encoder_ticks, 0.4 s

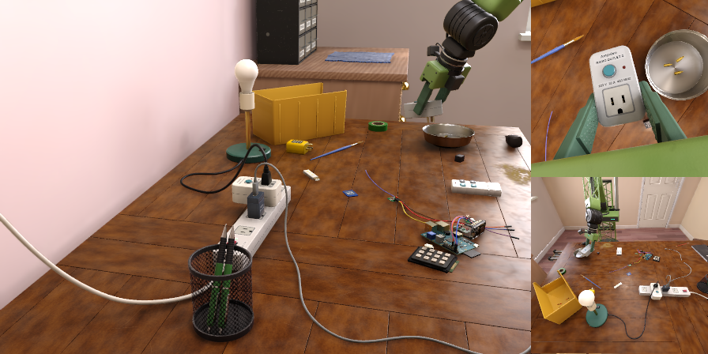R joints -5 43 99 -44 28 86, 952 -5 120, 30 -30 -90, -70 -71 0, 53. Torso joints 576. Base. Camera 1014 1362 453, 24 -90 -37, -97 -26 -2
1994,2533,3178,1550,2366,3032,53,576,0,0,2048

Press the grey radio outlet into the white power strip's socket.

1994,2533,3178,1549,2366,3034,44,576,0,43,2048
